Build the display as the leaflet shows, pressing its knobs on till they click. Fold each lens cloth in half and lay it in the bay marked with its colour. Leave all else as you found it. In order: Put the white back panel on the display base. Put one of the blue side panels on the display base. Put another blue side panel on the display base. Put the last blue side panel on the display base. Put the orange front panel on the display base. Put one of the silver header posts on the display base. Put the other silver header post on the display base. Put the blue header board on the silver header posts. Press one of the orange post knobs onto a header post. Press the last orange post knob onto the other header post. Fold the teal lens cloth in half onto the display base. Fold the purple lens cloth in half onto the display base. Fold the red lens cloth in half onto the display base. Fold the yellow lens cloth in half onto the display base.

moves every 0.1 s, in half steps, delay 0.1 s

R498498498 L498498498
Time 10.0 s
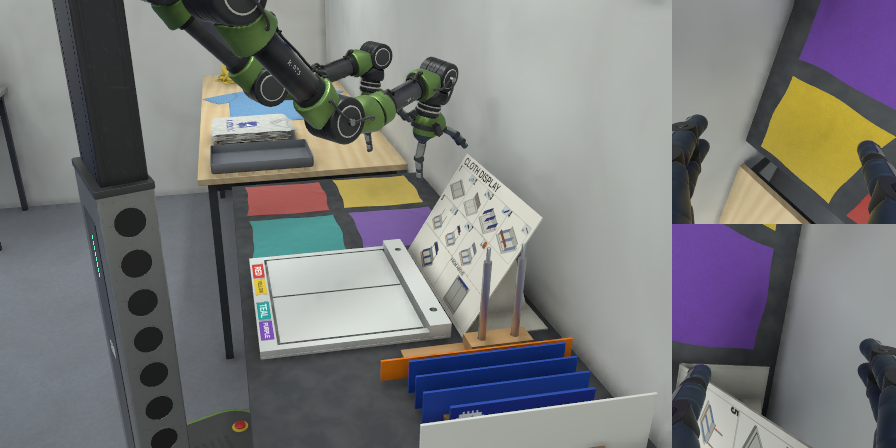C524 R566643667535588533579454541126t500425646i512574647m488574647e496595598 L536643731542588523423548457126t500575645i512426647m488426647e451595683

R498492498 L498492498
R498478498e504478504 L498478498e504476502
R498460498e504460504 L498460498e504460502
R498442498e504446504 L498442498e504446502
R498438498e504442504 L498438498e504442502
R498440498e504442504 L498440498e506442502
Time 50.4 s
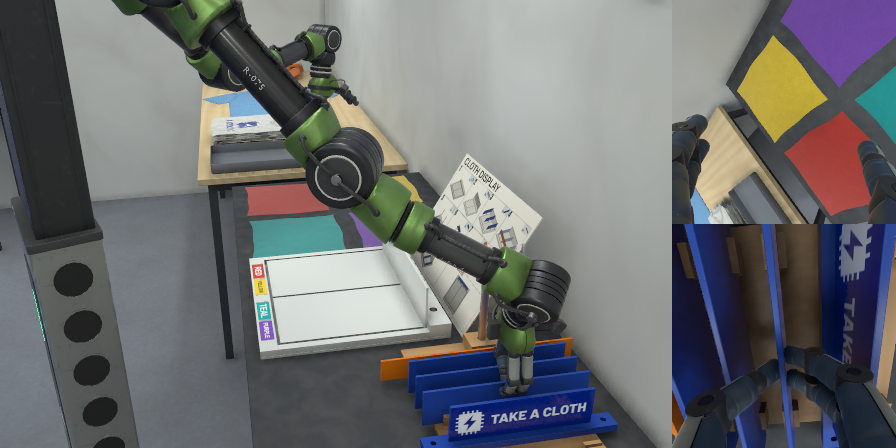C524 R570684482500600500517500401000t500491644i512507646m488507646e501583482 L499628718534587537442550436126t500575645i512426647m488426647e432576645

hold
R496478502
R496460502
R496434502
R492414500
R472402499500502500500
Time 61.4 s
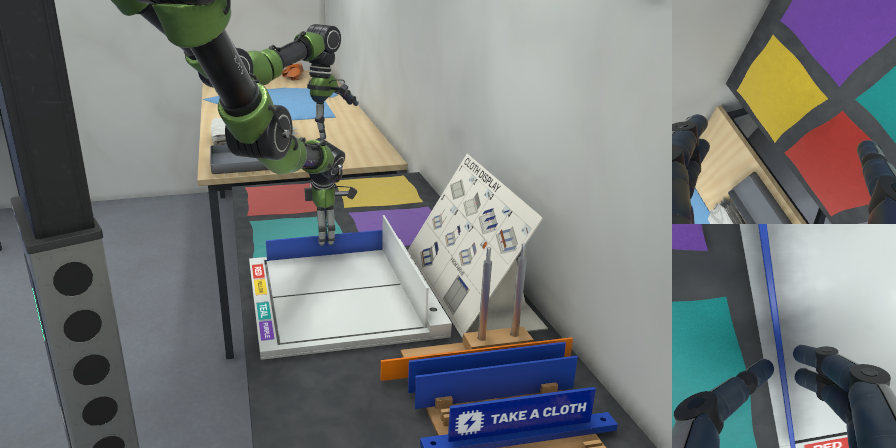C524 R489683634502600491514491401017t500482646i512517646m488516646e462588548 L498628719534587537442550436126t500575645i512426647m488426647e432576644

R503438484
R509428468
R519440435
R528462403
R535482380
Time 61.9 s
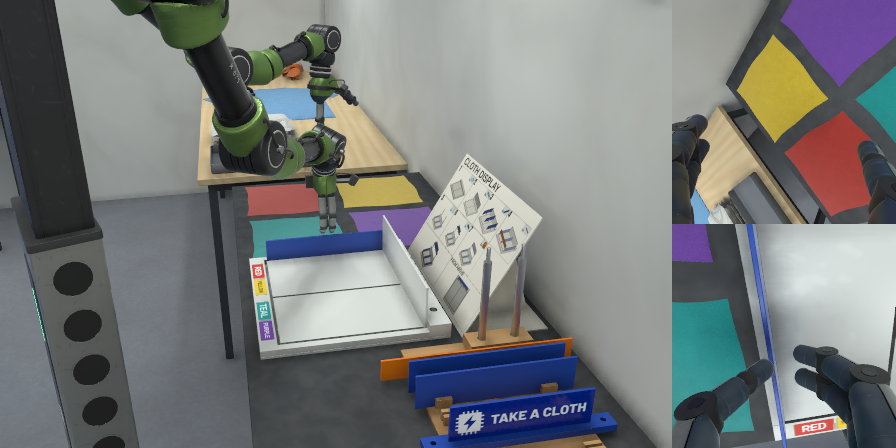C524 R491672630502600492515492401017t500482646i512517646m488516646e459594539 L498628719534587537442550436126t500575645i512426647m488426647e432576644

R536492370500502500500
R538494368
R538496370
R538496370
R538496370498502500500
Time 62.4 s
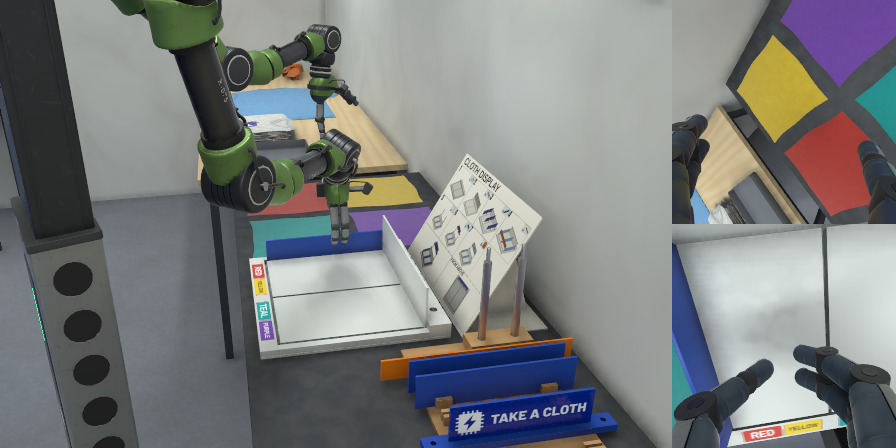C524 R499670605502600493514492401017t500482646i512517646m488516646e454602518 L498628719534587537442550436126t500575645i512426647m488426647e432576645

R536494370
R536494370
R538494370
R539496372498502500500
R539496372
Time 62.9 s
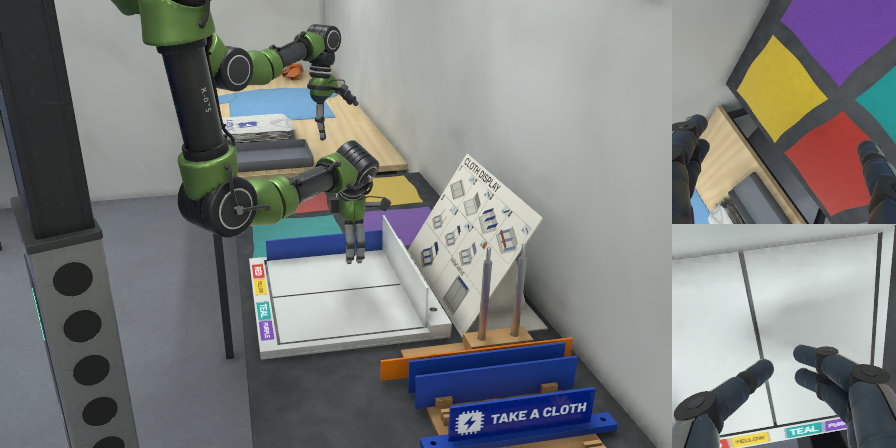C524 R507669578502600492513492401017t500482646i512517646m488516646e447605503 L498628719534587537442550436126t500575645i512426647m488426647e432576645

R539496372
R539494372
R539494372500502500500
R539496372
R543496372
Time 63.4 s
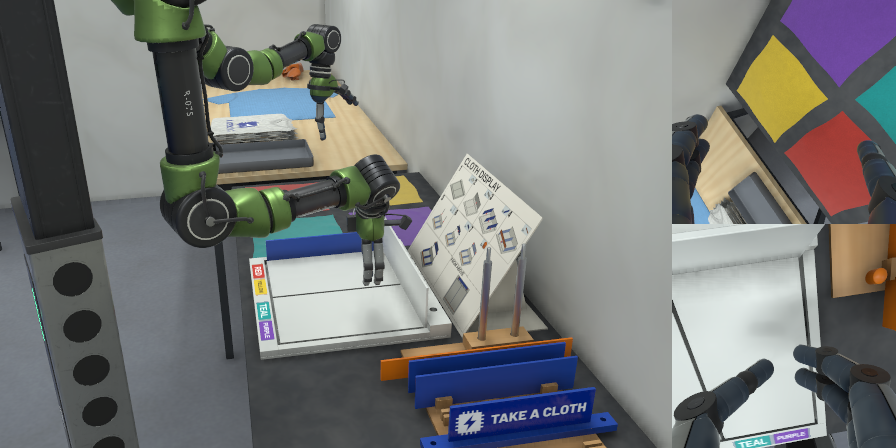C524 R515668552501600492512492401017t500482646i512517646m488516646e441606497 L498628719534587537442550436126t500575645i512426647m488426647e433576645

R547496374
R553496378
R561498381
R569500387
R582500394496498500500
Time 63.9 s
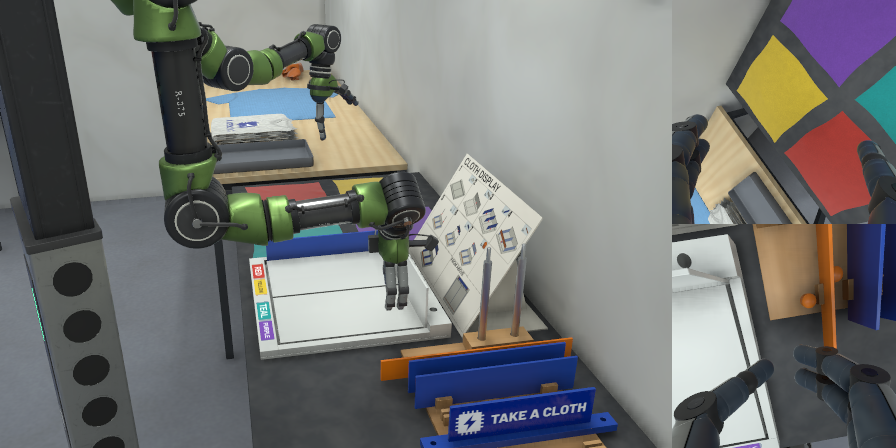C524 R525667526501600493511493401017t500482646i512517646m488516646e442606497 L498628719534587537442550436126t500575645i512426647m488426647e433576645

R590500402
R600502412498496500500
R607504421498496500500
R613504429498494500500
R613504435
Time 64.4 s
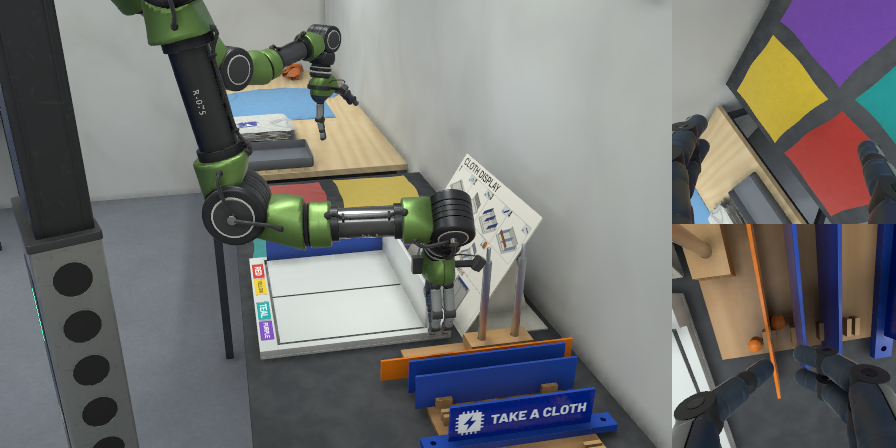C524 R544668506501600492513492401017t500482646i512517646m488516646e460604497 L499628719534587537442550436126t500575645i512426647m488426647e433576645

R606506441500494498500
R592508448
R566516461500496498500
R541522476
R519530487
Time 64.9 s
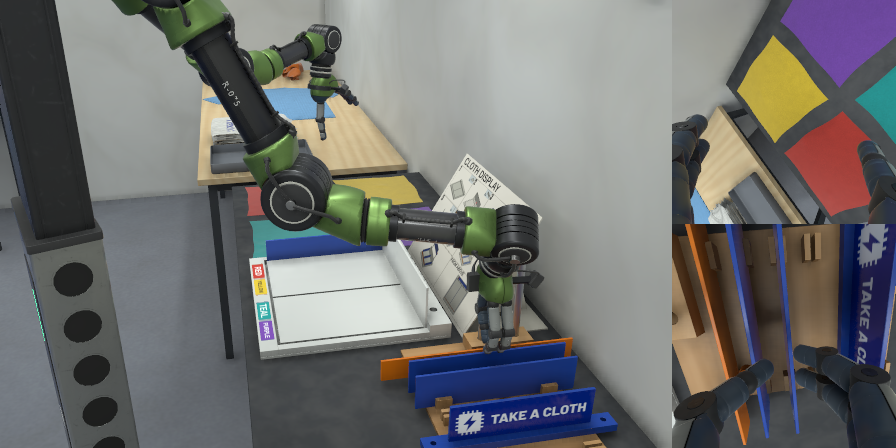C524 R566670495501600492517492402017t500482646i512517646m488516646e483596492 L499628719534587537442550436126t500575645i512426647m488426647e432576645

R508534494
R502538498
R498538498
R498536500
R498532500
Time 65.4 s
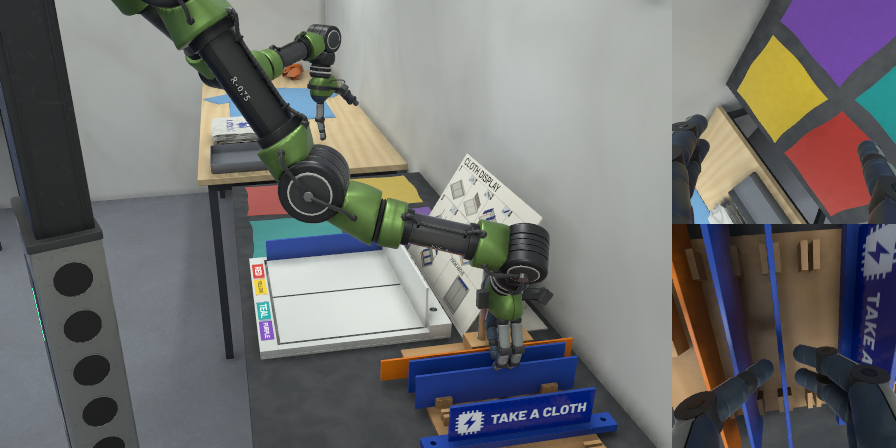C524 R569678493501600492517492402017t500482646i512517646m488516646e489592491 L498628719534587537442550436126t500575645i512426647m488426647e432576644

R496528500
R496520500
hold
R498504498
hold
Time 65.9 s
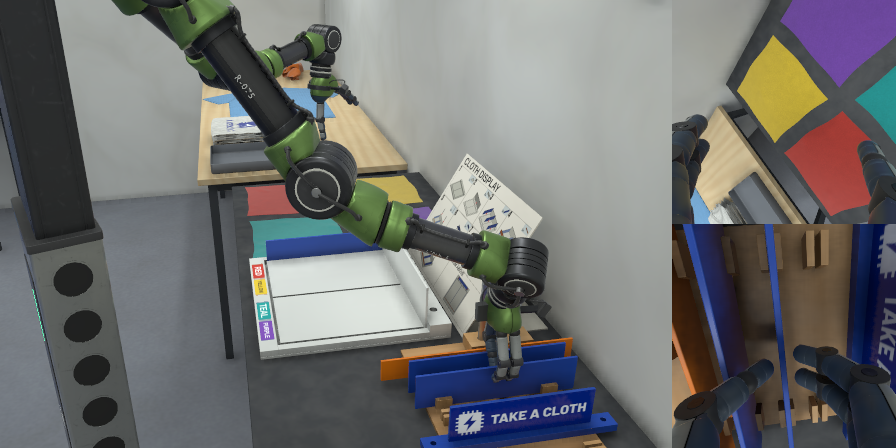C524 R569683493502600492517492402017t500482646i512517646m488516646e492591491 L499628719534587537442550436126t500575645i512426647m488426647e432576645

hold
R498498500
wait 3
R496498502
hold
hold
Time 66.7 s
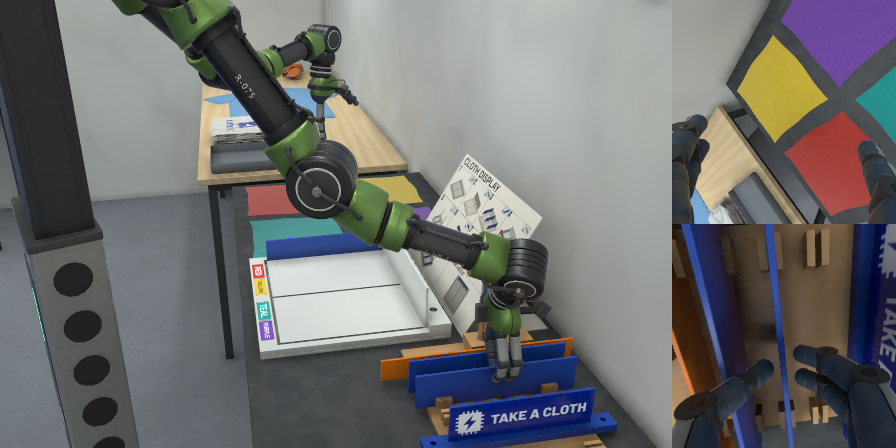C524 R569684493502600492517492402017t500482646i512517646m488516646e492591491 L499628719534587537442550436126t500575645i512426647m488426647e432576645

hold
Rt500505500i500496500m500497500
Rt500506500m500496500
Ri500495500
Rt500506500i500495500m500496500
Rt500506500i500495500m500496500
